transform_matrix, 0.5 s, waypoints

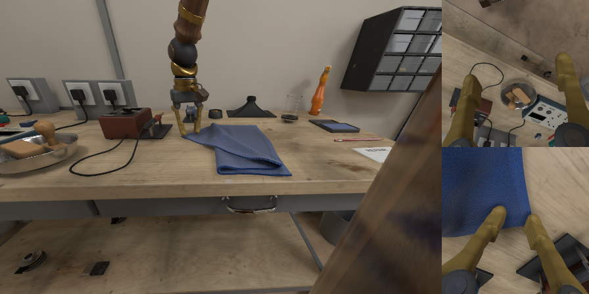R 526 -334 27, 0 0 -100, 38 92 0, 27. L 429 41 237, 0 0 -100, 0 100 0, 100. Camera 151 -68 192, 60 -66 -45, -74 -67 1
right matrix: -0.924 0.382 -0.001 0.526 0.382 0.924 0.001 -0.334 0.001 0.000 -1.000 0.027; gripper: 0.027
left matrix: -1.000 0.001 -0.001 0.429 0.001 1.000 0.005 0.041 0.001 0.005 -1.000 0.237; gripper: 0.100

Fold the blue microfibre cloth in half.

right matrix: -0.924 0.382 0.000 0.524 0.382 0.924 0.001 -0.332 0.000 0.001 -1.000 0.020
left matrix: -1.000 0.001 0.000 0.429 0.001 1.000 0.004 0.041 0.000 0.004 -1.000 0.237
